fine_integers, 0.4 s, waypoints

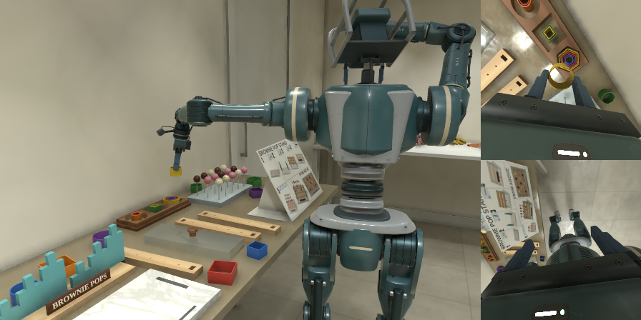R 289 2 501, 0 0 -100, 0 -100 0, 110. L 161 724 187, -9 18 -98, 90 43 -1, 47. Base. Camera -1171 66 527, 94 27 -21, 27 -96 -2
28853,240,50110,-31409,6,-4,11000,16103,72373,18676,-15756,-25090,-1523,4700,0,0,0

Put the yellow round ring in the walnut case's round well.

28839,231,50127,-31409,7,-7,11000,1260,79712,17131,-17415,-24044,-1742,4315,-9,2,0
